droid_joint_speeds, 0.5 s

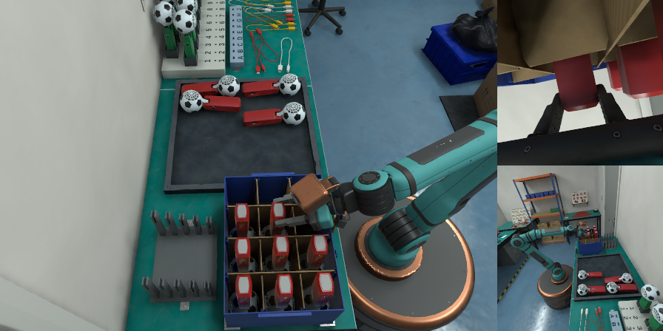R joints -27 -29 128 -58 25 64, 538 151 214, 93 7 -37, -8 100 0, 48. Base. Camera 596 547 1014, 2 -55 -83, -100 -4 0

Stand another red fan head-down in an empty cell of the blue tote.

[0.02, -0.01, -0.06, 0.12, 0.00, -0.09, 0.43, 0.000, 0.000, 0.000]
